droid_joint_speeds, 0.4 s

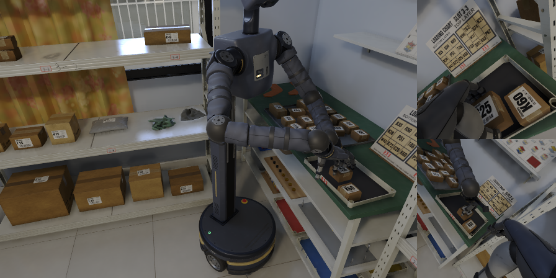R joints 56 49 -60 85 104 -62 -56, 559 -195 296, 3 13 -99, 23 96 14, 96, tips 15 -12 123, 21 106 124, 4 106 125, -13 107 122, -28 104 102. L joints 38 8 -64 70 3 -98 111, 540 99 102, 0 0 -100, -51 -86 0, 68, tips 16 -5 125, 21 -88 125, 4 -89 125, -13 -89 122, -28 -103 103. Torso joints 922. Base. Camera 807 -1077 940, -60 61 -52, 73 68 -4

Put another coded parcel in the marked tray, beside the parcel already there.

[0.00, 0.00, 0.00, 0.00, 0.00, 0.00, 0.00, 0.00, 0.000, 0.000, 0.000, 0.000, 0.000, 0.000, 0.000, 0.000, 0.000, 0.000, 0.000, 0.000, 0.000, 0.000, 0.000, -0.04, -0.01, -0.01, -0.06, -0.02, 0.10, 0.01, 0.44, 0.000, 0.000, 0.000, 0.000, 0.000, 0.000, 0.000, 0.000, 0.000, 0.000, 0.000, 0.000, 0.000, 0.000, 0.000, 0.000, 0.000, 0.000, 0.000]
